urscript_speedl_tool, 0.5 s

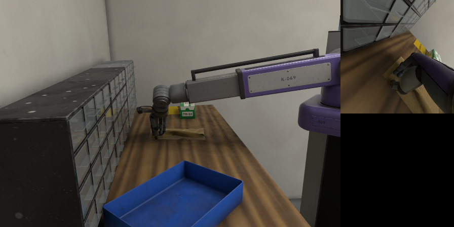R -78 407 1086, 0 100 4, -21 -4 98, 17, tips 15 32 122, 21 64 123, 4 63 123, -12 63 120, -28 65 108. Camera 423, -1 28 96, 100 3 0

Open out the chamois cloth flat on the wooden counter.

speedl(in_tool([0.000, 0.002, 0.001, 0.01, 0.00, 0.00]), a=5)
rq_move(255)
set_thumb([0.000, 0.013, 0.000])
set_index([0.000, -0.012, -0.003])
set_middle([0.000, -0.017, 0.000])
set_ring([0.000, -0.019, 0.000])
set_little([0.000, -0.012, 0.000])
